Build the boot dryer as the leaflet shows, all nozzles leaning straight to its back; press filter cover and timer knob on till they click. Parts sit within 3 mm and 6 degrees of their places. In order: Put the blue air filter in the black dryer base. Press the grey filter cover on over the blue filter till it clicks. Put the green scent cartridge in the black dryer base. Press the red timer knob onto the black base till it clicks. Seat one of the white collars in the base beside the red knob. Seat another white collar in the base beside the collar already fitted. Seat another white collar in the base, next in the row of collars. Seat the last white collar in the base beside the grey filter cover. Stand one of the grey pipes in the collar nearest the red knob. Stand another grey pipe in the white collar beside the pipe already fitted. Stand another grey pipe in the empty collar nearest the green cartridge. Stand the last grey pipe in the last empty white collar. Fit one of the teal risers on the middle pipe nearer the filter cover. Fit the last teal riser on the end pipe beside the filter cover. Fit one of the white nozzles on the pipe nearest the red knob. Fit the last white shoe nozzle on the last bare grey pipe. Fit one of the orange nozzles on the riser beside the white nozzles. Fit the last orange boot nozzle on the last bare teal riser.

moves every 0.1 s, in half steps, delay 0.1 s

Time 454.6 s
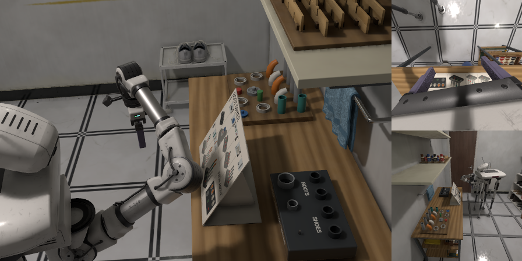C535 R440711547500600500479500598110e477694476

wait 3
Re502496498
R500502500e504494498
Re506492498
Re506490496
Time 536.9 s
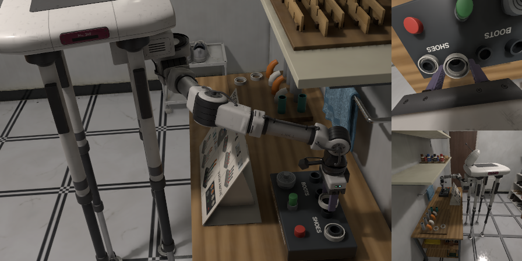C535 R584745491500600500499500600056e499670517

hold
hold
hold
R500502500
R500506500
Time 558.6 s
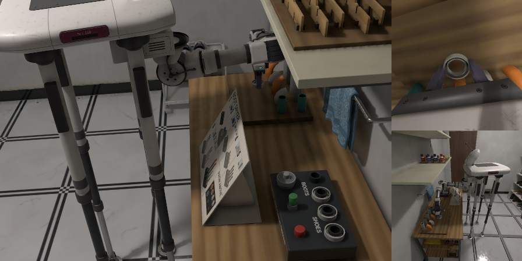C535 R556752684501600500499500600056e558666598

R506492382e485480394
R507492385e477476394
R509492385e470478397
R512492384e462480395
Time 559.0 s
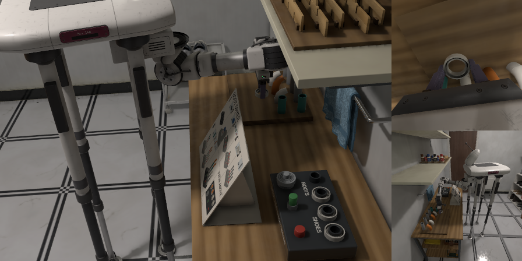C535 R557750663501600500499500600056e555662580

R516492385e455476400
R516492385
R515492387
R517490387e436484410
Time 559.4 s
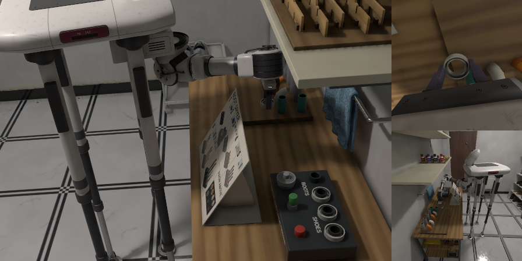C535 R560749639501600500499500600056e545658558

R519492387e433484417
R522492386e429484425
R522492386e428486430
R522492386e428488439
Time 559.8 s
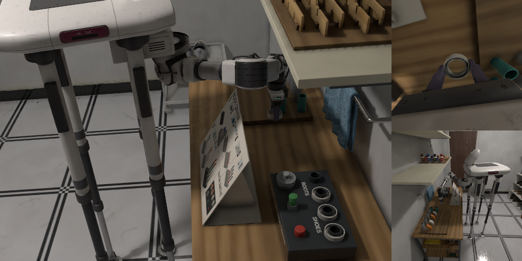C535 R565747612500600500499500600056e527655537

R523492388e428490445
R525492387e432494454
R525490387e434494458
R525490387e440498466
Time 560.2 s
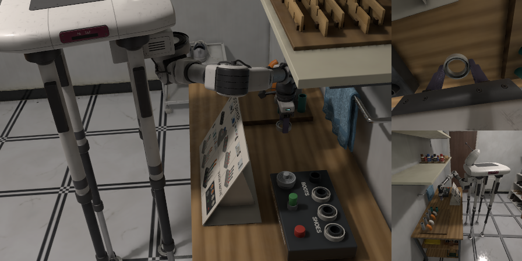C535 R569745591500600500499500600056e516653528

R525492389e447502472
R527492387e452506475
R529492388e461504481
R529492388
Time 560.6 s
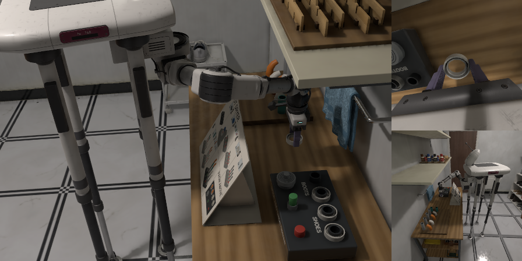C535 R575743564500600500499500600056e502654521

R529492390
R529496390e482514490
R530500392e491512494
R525508405
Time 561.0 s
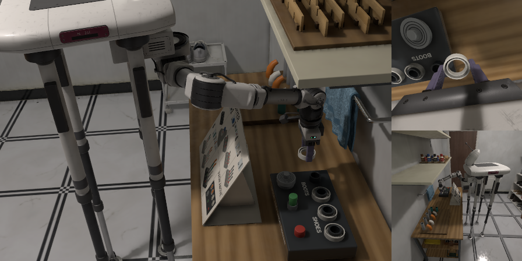C535 R580742544500600500499500600056e498656518

R521518427
R512526458
R506528481
R503518495
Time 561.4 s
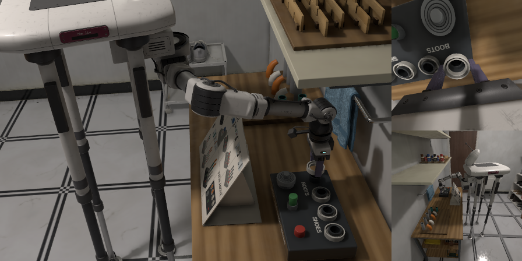C535 R584747530500600500499500600056e498662517

R502506500
R500500502
hold
hold
R500504500
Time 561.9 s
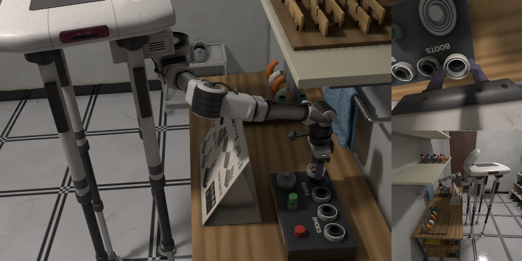C535 R584747530500600500499500600056e498663517

R500508500
R500514500
R500520500
R500524500e506506501
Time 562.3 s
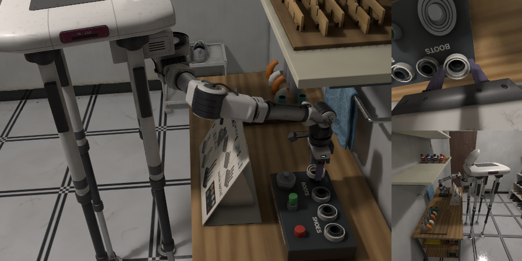C535 R584749530500600500499500600056e499664517

R500526500
R500526500
R500526500
R500516500
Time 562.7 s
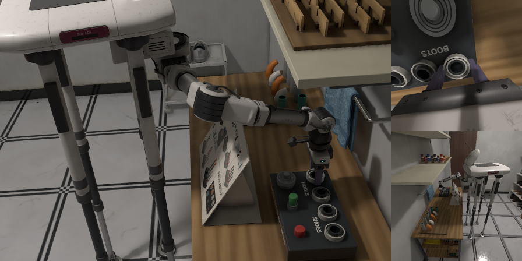C535 R584754531500600500499500600056e500666517

R500506500
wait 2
R500502500500500500510
R500500500500500500509
R500498500
hold
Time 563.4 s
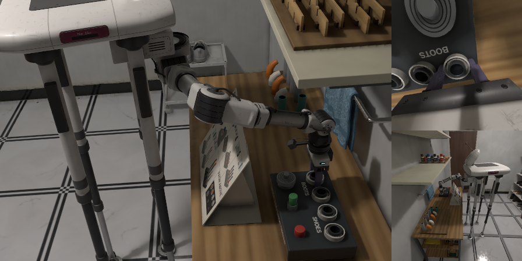C535 R584756530500600500499500600056e500667517

hold
hold
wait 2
R500480500
R500458502
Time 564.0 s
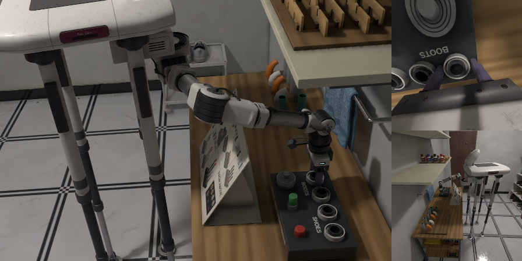C535 R584756530500600500499500600065e500667517

R498444516e491466502
R498444534e497462505
R498452563500500498500e504462509
R498462590e511464513
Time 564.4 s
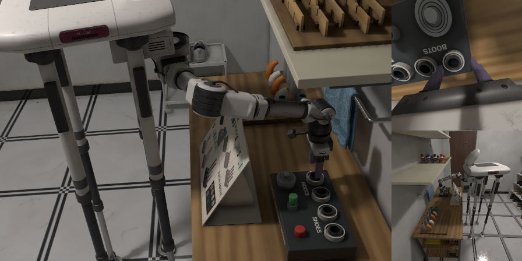C535 R584746534500600499500501600065e499661518

R497474606499500496500
R500482611499500496488
R502486611501500494500e534484520
R502490611501500494500e538482523
